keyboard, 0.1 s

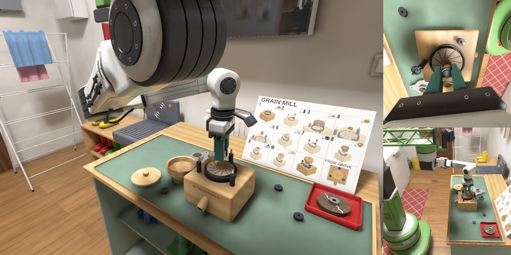R 85 338 586, 0 100 0, -47 0 -88, 25. Camera 516, -1 38 92, 100 3 0

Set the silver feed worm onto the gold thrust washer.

> f2 x8
